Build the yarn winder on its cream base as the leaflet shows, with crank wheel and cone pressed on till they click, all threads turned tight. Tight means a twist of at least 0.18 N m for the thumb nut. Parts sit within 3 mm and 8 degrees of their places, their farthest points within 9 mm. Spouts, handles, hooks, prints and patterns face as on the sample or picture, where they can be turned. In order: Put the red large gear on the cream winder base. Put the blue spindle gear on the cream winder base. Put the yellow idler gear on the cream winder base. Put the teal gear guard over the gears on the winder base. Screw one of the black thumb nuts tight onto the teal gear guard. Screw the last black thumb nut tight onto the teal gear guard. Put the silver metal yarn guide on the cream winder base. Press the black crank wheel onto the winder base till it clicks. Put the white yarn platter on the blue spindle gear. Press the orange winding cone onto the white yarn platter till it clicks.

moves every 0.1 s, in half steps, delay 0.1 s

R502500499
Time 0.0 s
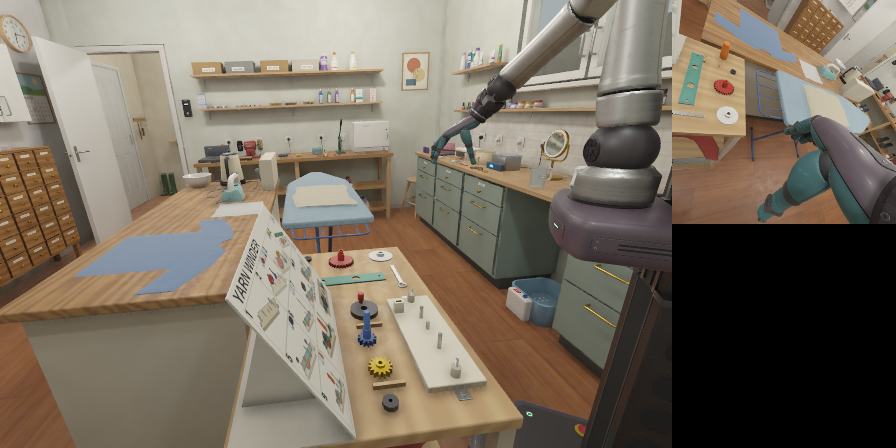C519 R588541507500600500410500544096t515488623i521606624m504606625r487607622l472604602e641438431

B502497500
B506490500
R501500502 B512479500
B518468500
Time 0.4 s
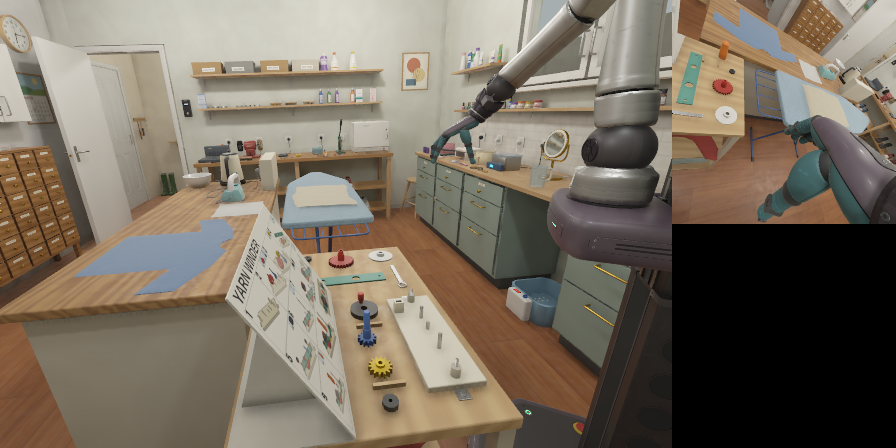C519 R588541509500600500410500544096t515488623i521606624m504606625r487607622l472604602e641438433

B523459499
B527453499
B530447499
B532444500
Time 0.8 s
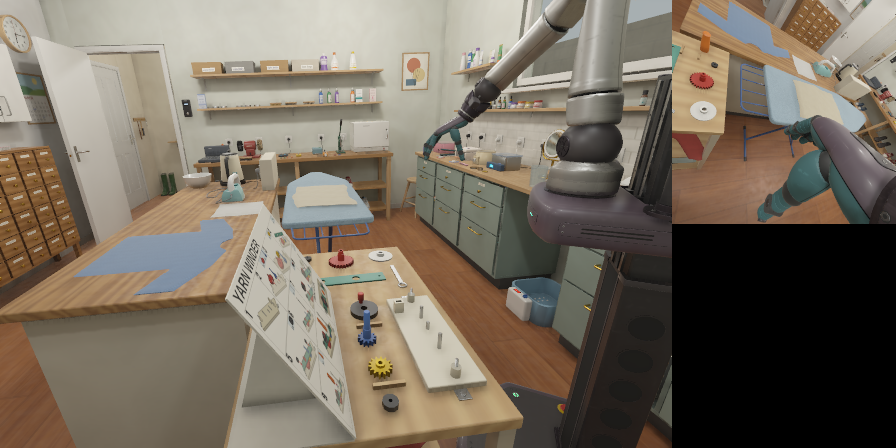C519 R587541530500600500410500544096t515488623i521606624m504606625r487607622l472604602e640438452

B533442500
B533443499
B531445499
B529450499
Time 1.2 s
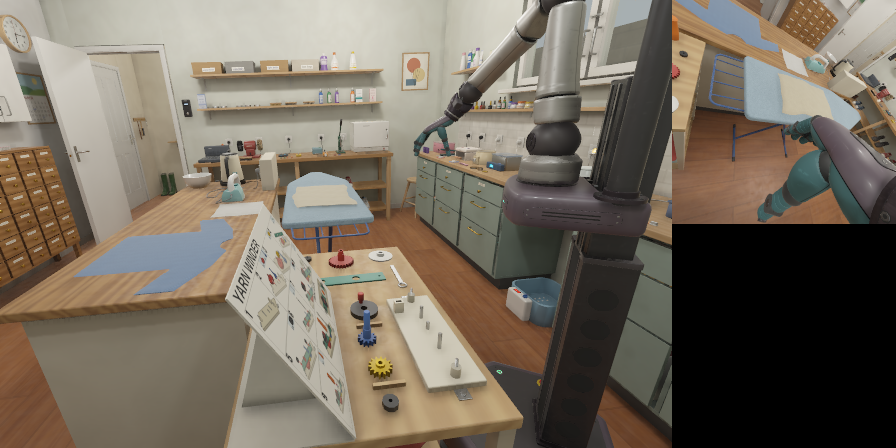C519 R585541559500600500410500544096t515488623i521606624m504606625r487607622l472604602e638438480

B525457500
B520465500
B515474500
B509484500
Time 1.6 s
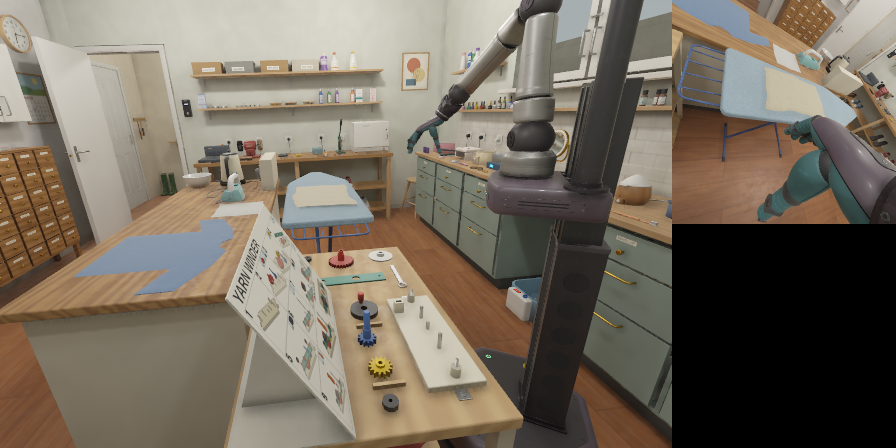C519 R583541579500600500410500544096t515488623i521606624m504606625r487607622l472604602e637438501

B504494500
hold
hold
hold
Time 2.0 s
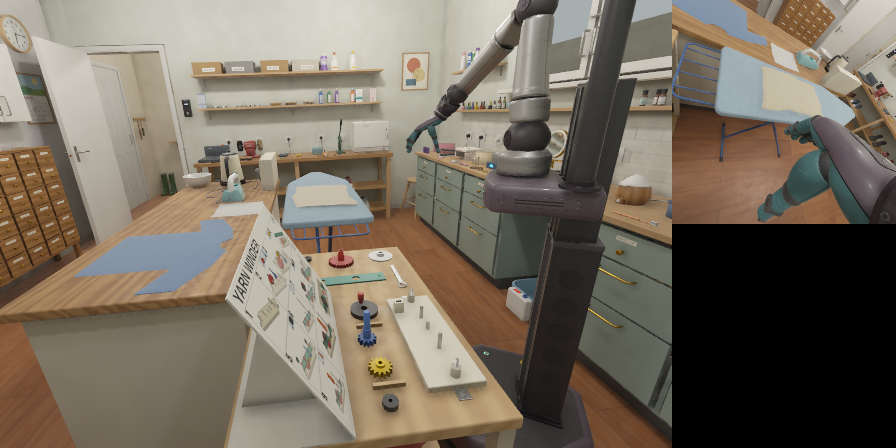C519 R583541581500600500410500544096t515488623i521606624m504606625r487607622l472604602e636438506

hold
hold
hold
hold
hold
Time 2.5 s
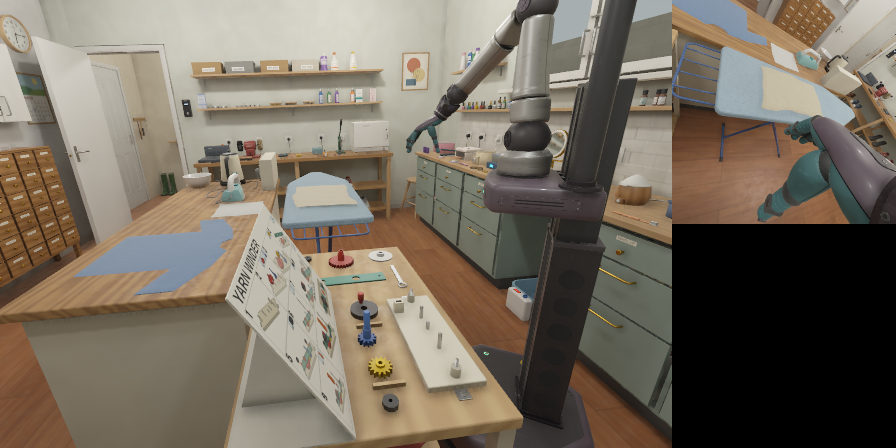C519 R583541582500600500410500544096t515488623i521606624m504606625r487607622l472604602e636438506

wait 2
R502498499e500508493
Re498514489
Re498520485
Re497522483
Re498526480
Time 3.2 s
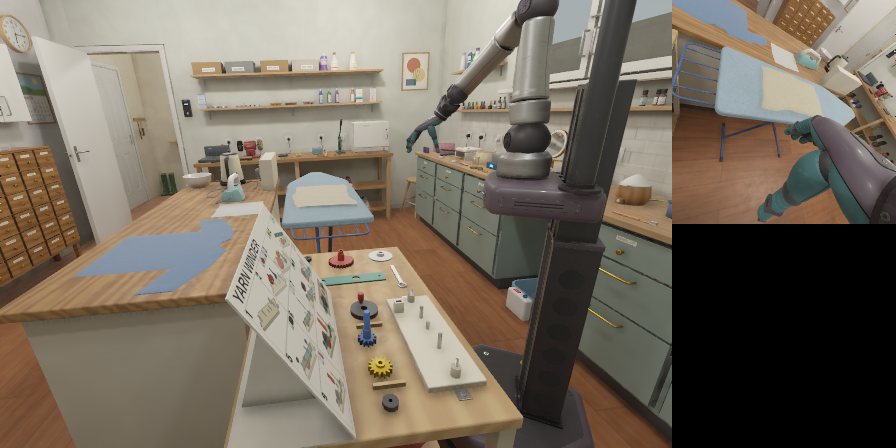C519 R583541582500600500410500544096t515488623i521606624m504606625r487607622l472604602e636440505

Re497530479
Re499534478
Re498538476
Re497540474
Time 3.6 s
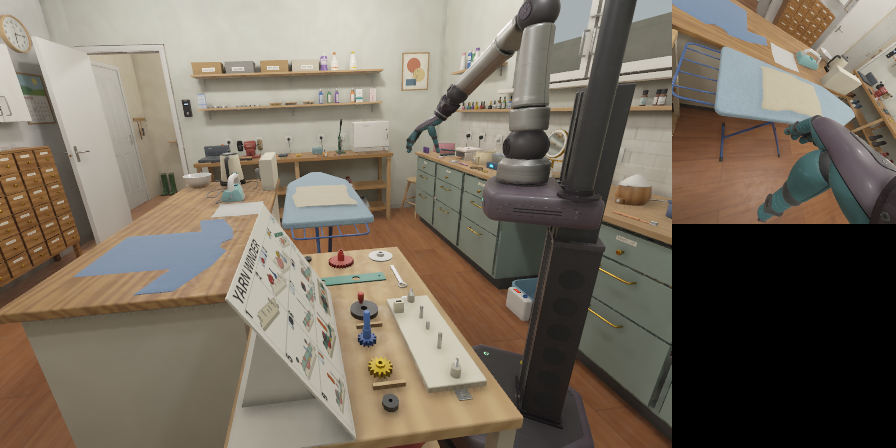C519 R583541582500600500410500544096t515488623i521606624m504606625r487607622l472604602e636444502

R500498500e497544474
Re498548473
Re498552473
R502498499e498556473
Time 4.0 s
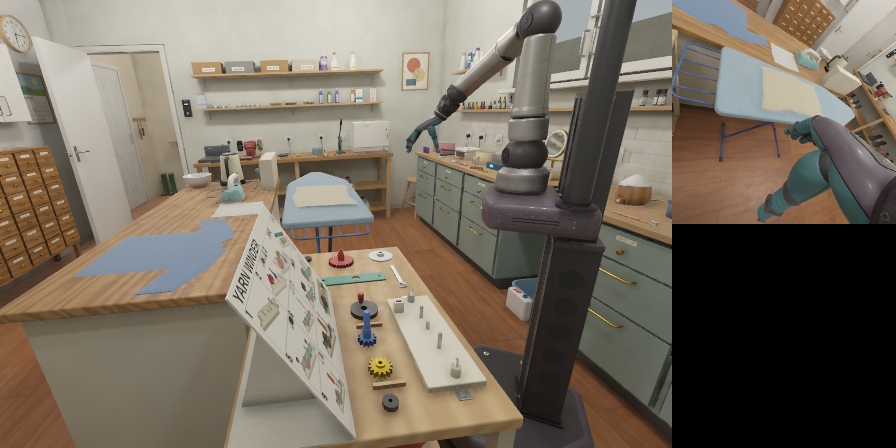C519 R583541582500600500410500544096t515488623i521606624m504606625r487607622l472604602e635451498

Re497558474
Re498558476
Re497558479
Re498558480
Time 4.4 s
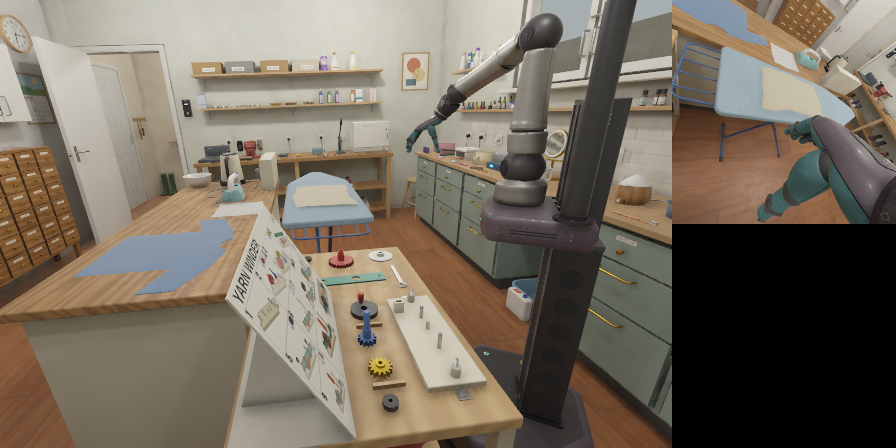C519 R583541582500600500410500544096t515488623i521606624m504606625r487607622l472604602e635459494

Re499558482
Re498558485
Re499558487
Re498558489
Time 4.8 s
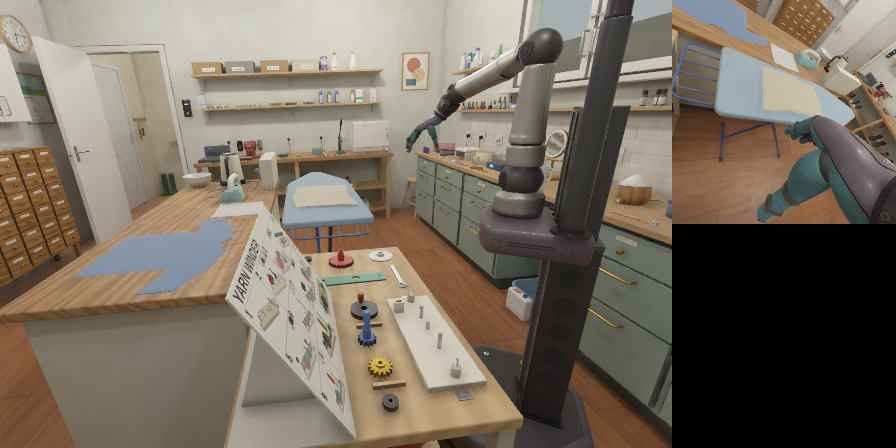C519 R583541582500600500410500544096t515488623i521606624m504606625r487607622l472604602e635468491

Re498558489
Re499558491
Re499558494
Re500558496
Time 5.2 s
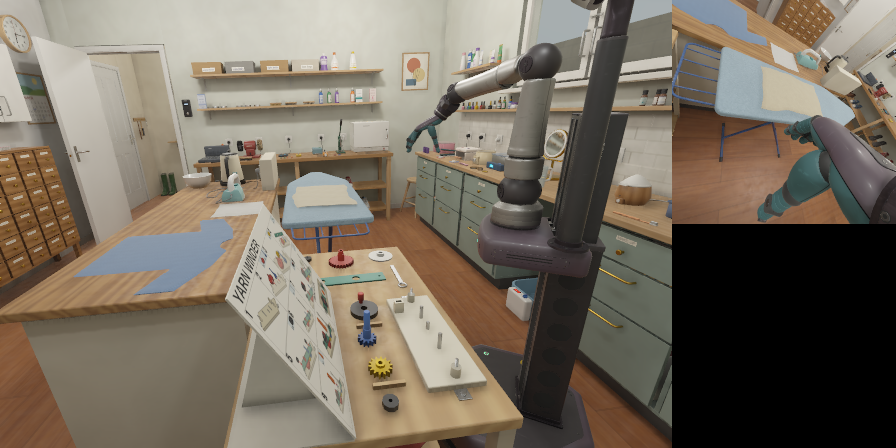C519 R583540582500600500410500544096t515488623i521606624m504606625r487607622l472604602e635477489

Re500558496
Re499558498
Re500558500
Re500558500
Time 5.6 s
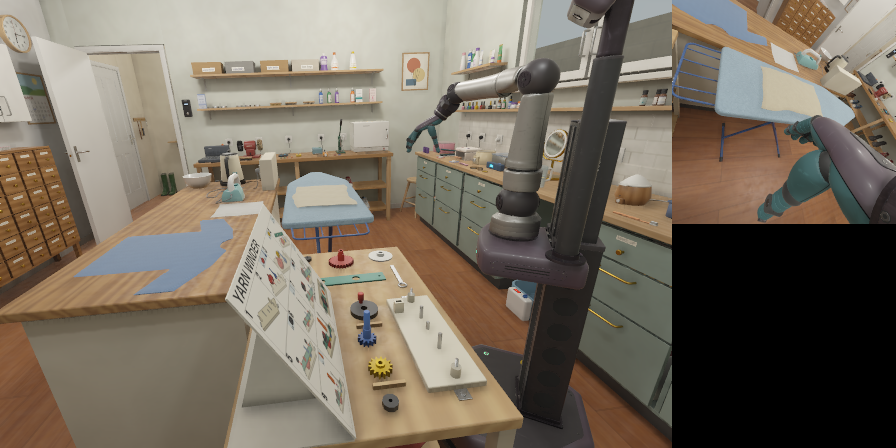C519 R583540582500600500410500544096t515488623i521606624m504606625r487607622l472604602e635486488

Re499558503
Re500558504
Re501556506
Re501550506
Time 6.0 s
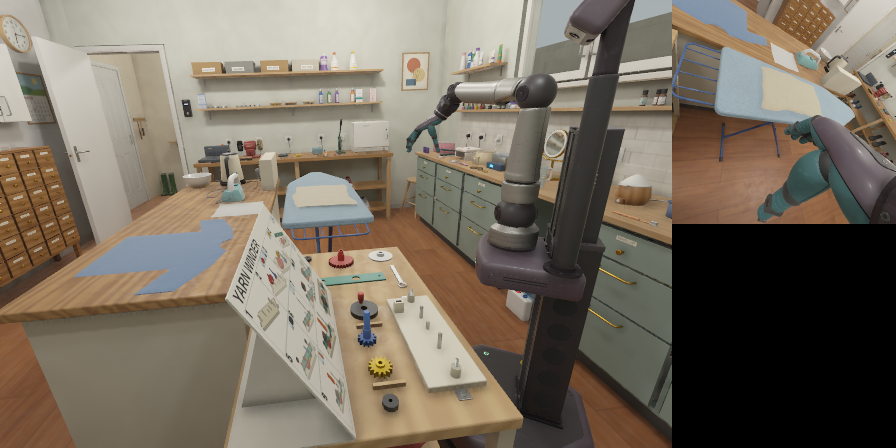C519 R583540582500600500410500544096t515488623i521606624m504606625r487607622l472604602e635495489

R500502500e501544506
Re501536506
Re500530504
Re500526504
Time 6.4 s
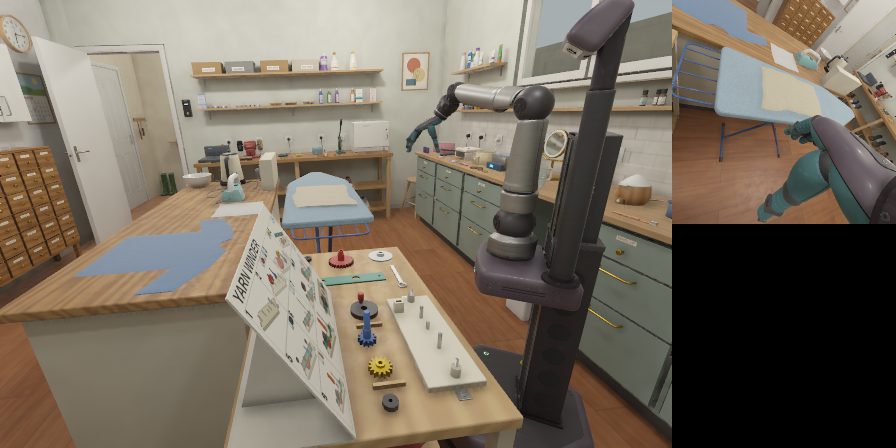C519 R583541582500600500410500544096t515488623i521606624m504606625r487607622l472604602e635502490

hold
Re500518504
hold
hold
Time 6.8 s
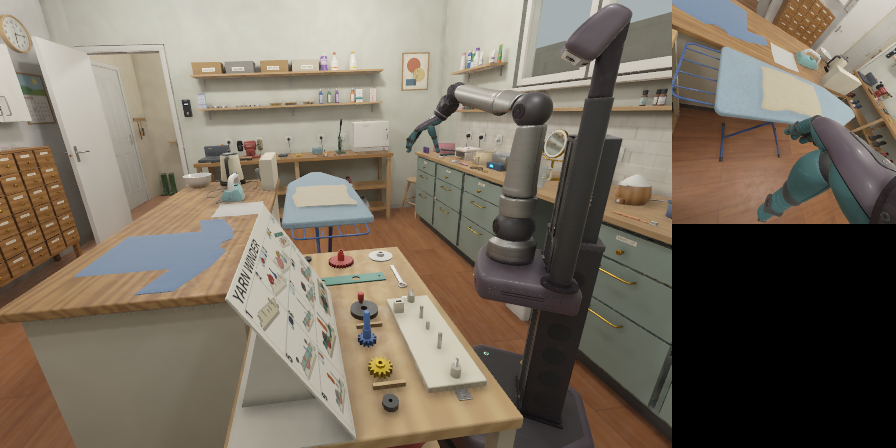C519 R583541582500600500410500544096t515488623i521606624m504606625r487607622l472604602e635506490

hold
hold
R491508489500496500500t500502501i500498501m500498500r500498500l500498501
R481516476500490500500t500505502i500497501r500495500l500497502
R462528455500480500500t500523504i500489503m500494501
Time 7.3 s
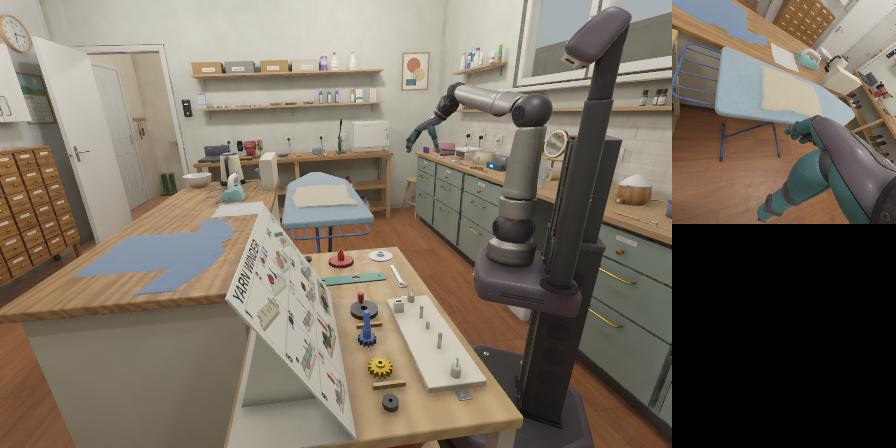C519 R583541582500600500410500544096t515488623i521605624m504606625r487606622l472604602e635507490

R445538437500472500500t500508502i500496501m500498500
R431548420500464500500t501523503i500488503m500494501
R419556408500460500500t500489498i500504499m500499500
R415560401500456500500
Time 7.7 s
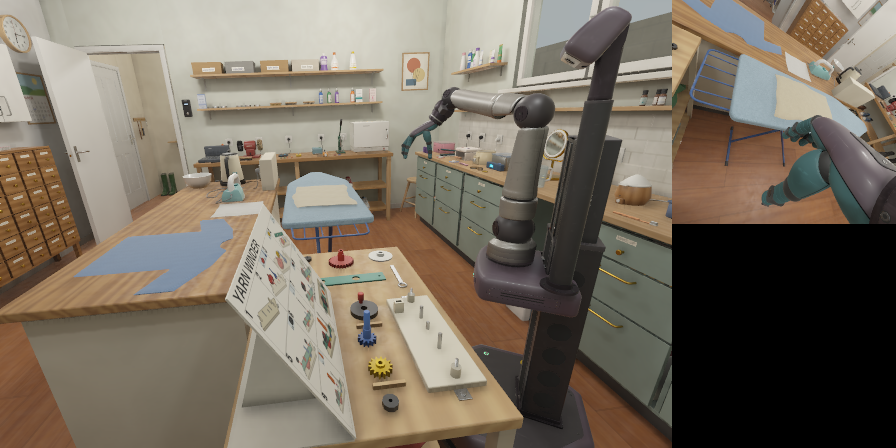C519 R576546573500600500405500532081t515503627i521597627m504602626r488602622l472601604e635507487

R411562399500456500500
R410562397500454500500m500501499
R410564397499454503500
R410564397499454503500
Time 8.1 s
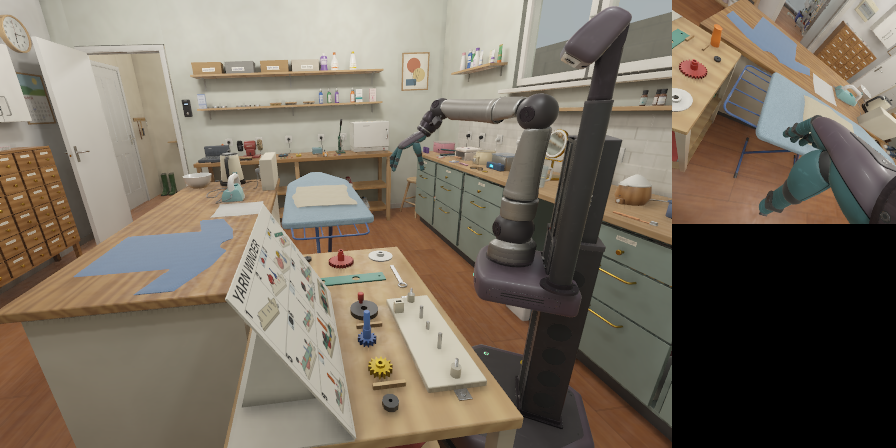C519 R562555558501600500400501509093t515493625i521601626m504601626r488602622l472601604e635507484

R411564399498454501500
R411562399500456500500
R410562397500454500500
R410562397501454502500
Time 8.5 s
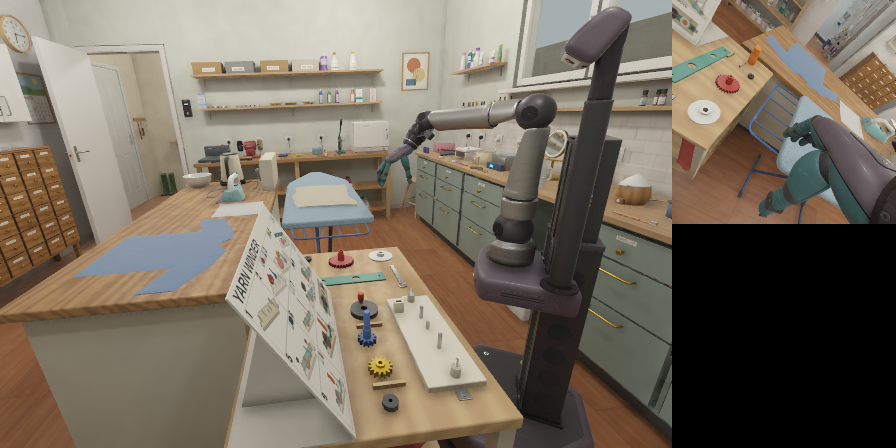C519 R548565543500600500401500484094t515492624i521601626m504601625r488602622l472601604e636507488

R410562397501454502500
R410562397499456503500e470508587
R410562397498456501500
R410562397498456501500
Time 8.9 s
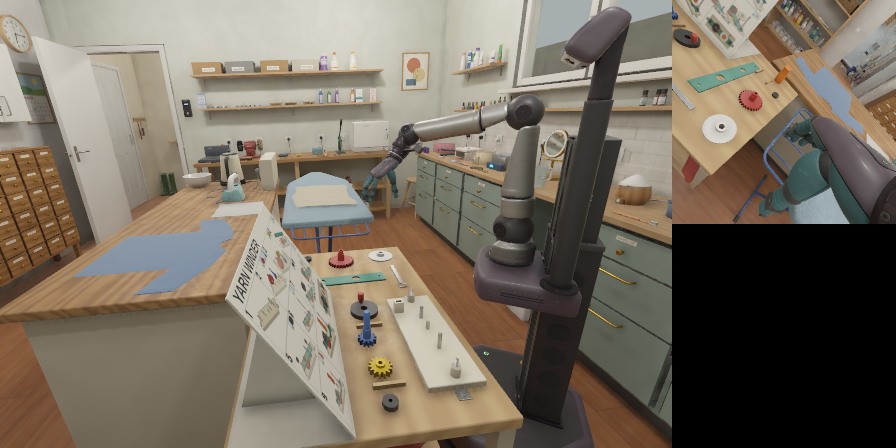C519 R533575527501600501408501461094t515492624i521601626m504601625r488602622l472601604e633507498

R410560397498454501500
R410562397499454503500
R410562397499454503500
R410562397501454502500
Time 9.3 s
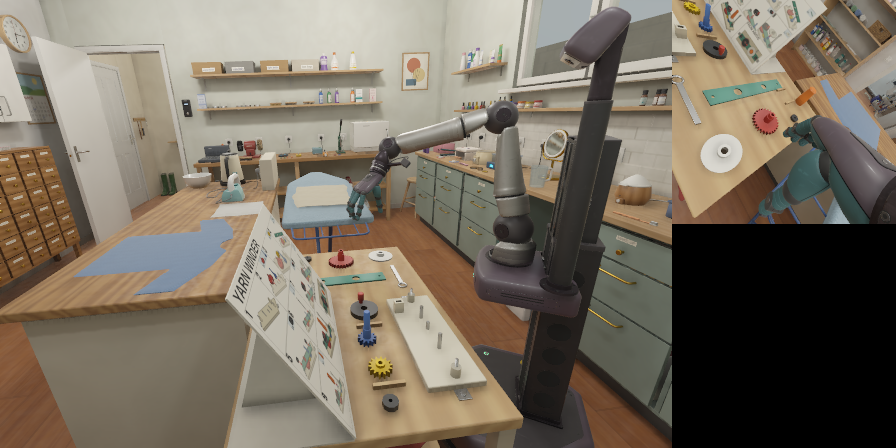C519 R519585511501600500420501440094t515492624i521601626m504601625r488602622l472601604e623511515

R413562398501456502500
R419558404501458502500
R429552417500464500500
R443540434498472501500
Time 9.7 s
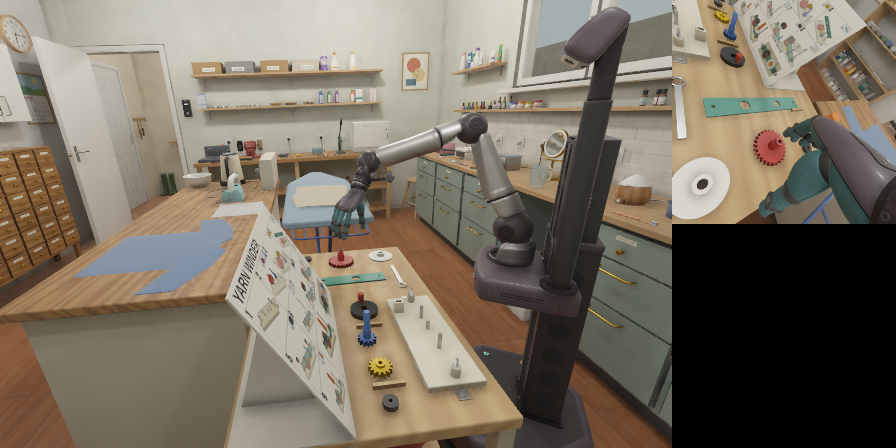C519 R505595495500600501437501422094t515492624i521601626m504601625r488602622l472601604e605519524

R460528451498480501500
R478516471
hold
R498502497501496502500
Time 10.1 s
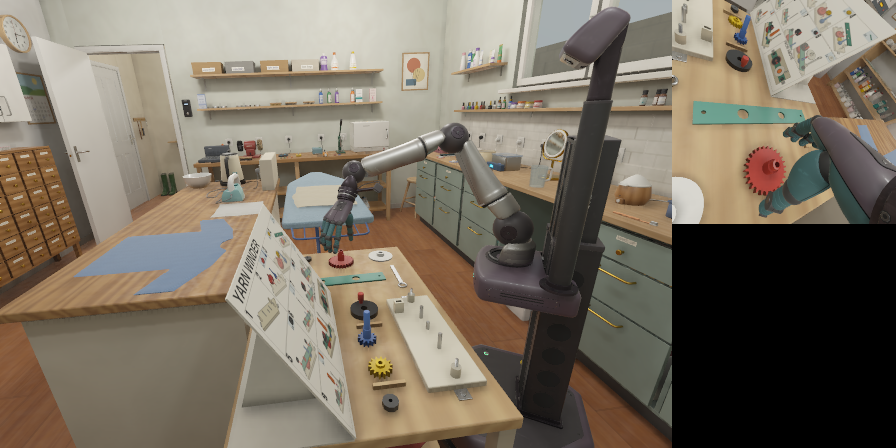C519 R497600486501600500448500415094t515492624i521601626m504601625r488602622l472601604e593526526

hold
hold
hold
hold
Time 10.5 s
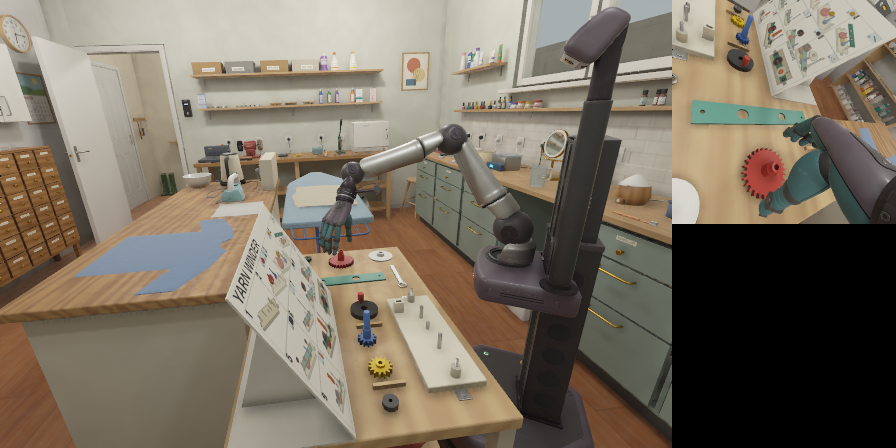C519 R497601486500600500449500414094t515492624i521601626m504601625r488602622l472601604e592526526

hold
R503496501
R504496500
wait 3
R502514503500502500500
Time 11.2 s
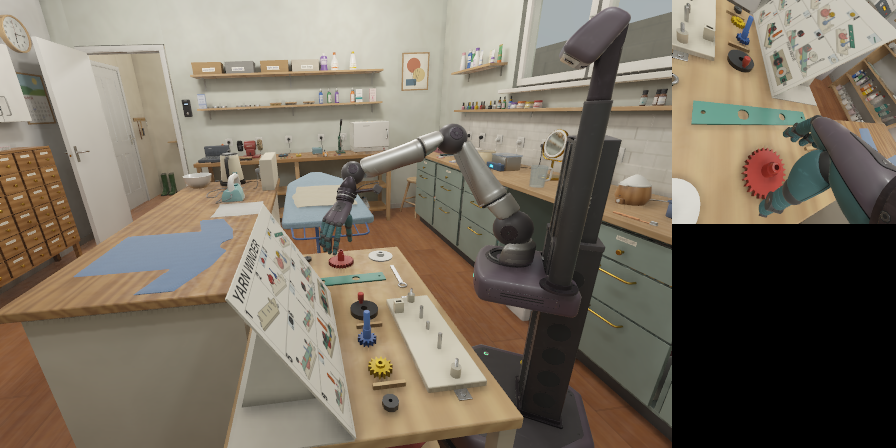C519 R497600486500600500449500414094t515492624i521601626m504601625r488602622l472601604e592526526

R502530503
R500550504
R501560502
R501560502498500501500
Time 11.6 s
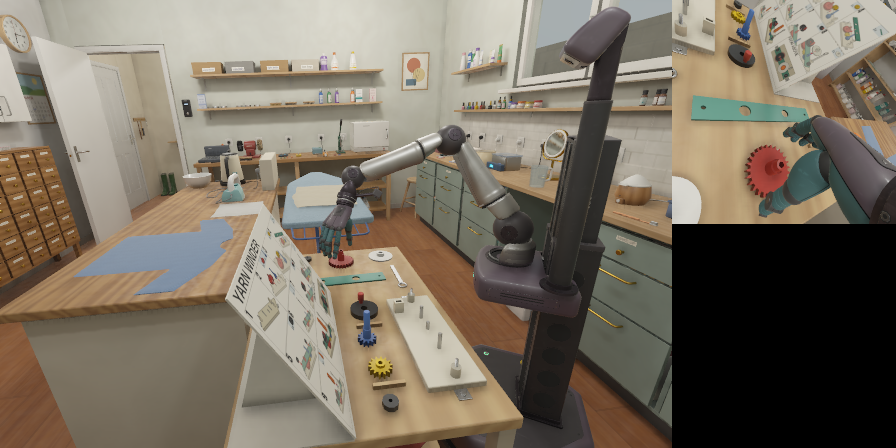C519 R497605486500600500448500414094t515492624i521601626m504601625r488602622l472601604e591527526

R503552501
R503534501
hold
hold
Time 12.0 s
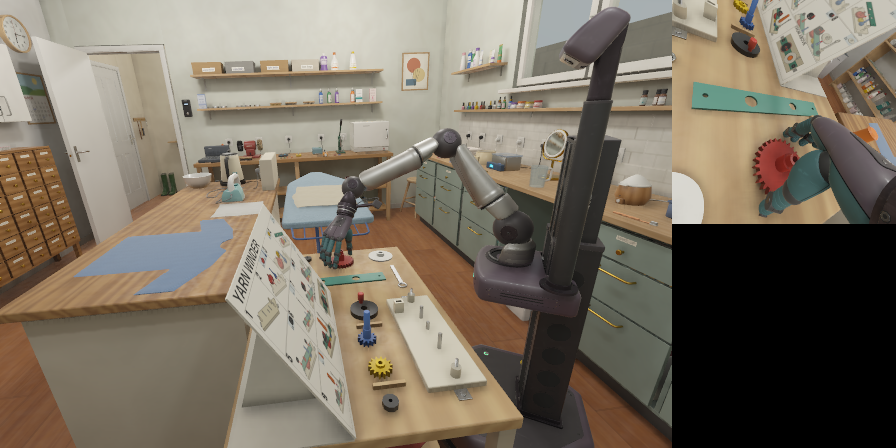C519 R497613486500600500449500414094t515492624i521601626m504601625r488602622l472601604e589530528

hold
hold
Rt500506500i500498499m500493500r500494500l500496502
Rt500512500i500492499m500487500r500488500l501491504
Ri500492499m500487500r500488500l501491504
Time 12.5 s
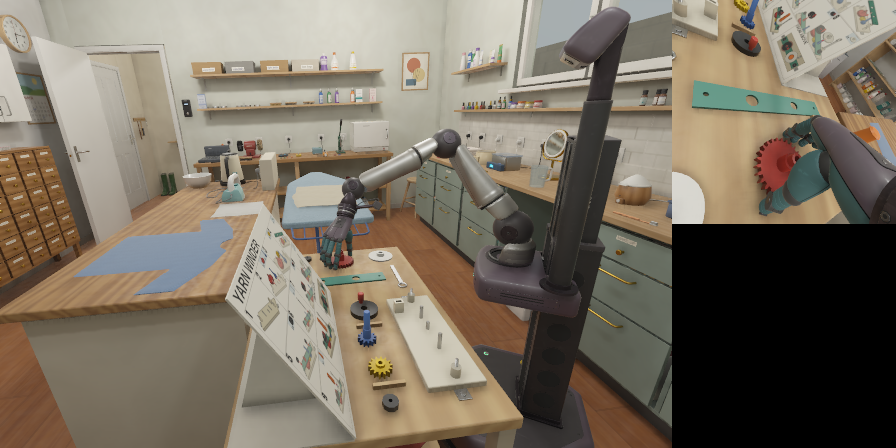C519 R497614486500600500449500414087t515495625i521598626m504598625r488599622l472599605e589530529

Rt500508499i500494498m500495500r500495500l500492503
Rt500503501i500505500m500499500l500498501
Rt500513501i500501501m500498500
Rt501520501i499494502m500494500
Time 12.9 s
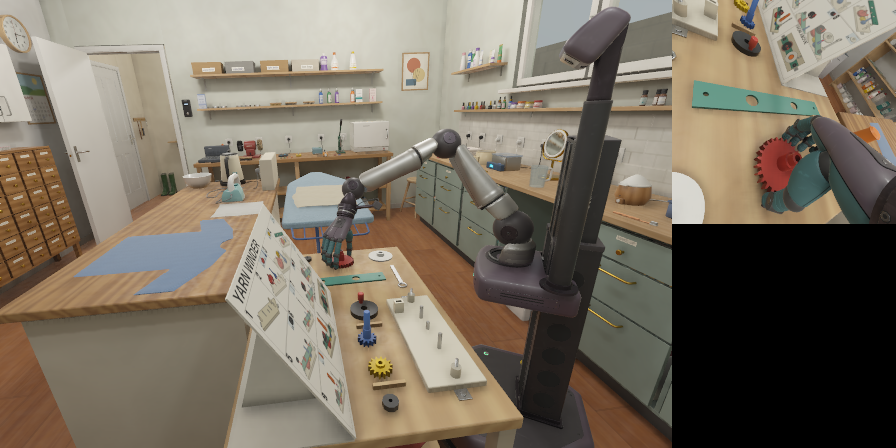C519 R497614486500600500449500414079t515500624i521596626m504593625r488591622l472591609e589530529

Rt501522500i499490502m500492500l500501500
Ri500490501m501489499r500499500l500499500
Rt500520499r500498500
hold
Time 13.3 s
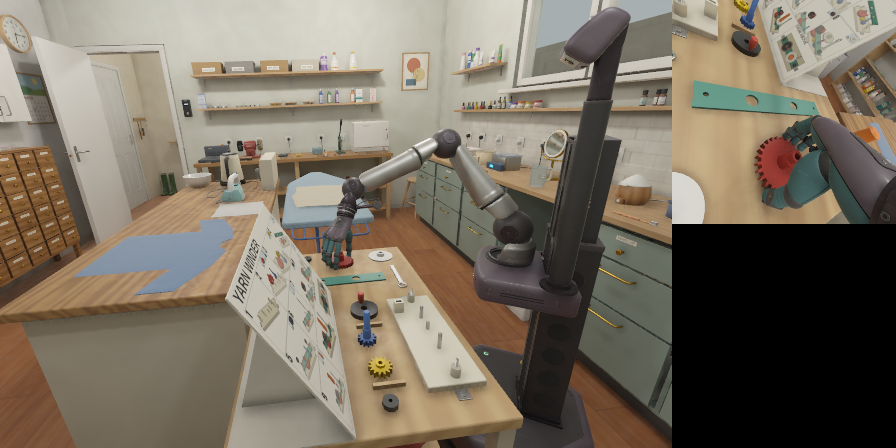C519 R497614486500600500449500414075t516504625i521595626m503594625r487591622l473590609e589530529

Rt499520499i499491501
Rr500497500l499504499
hold
hold
R502484499
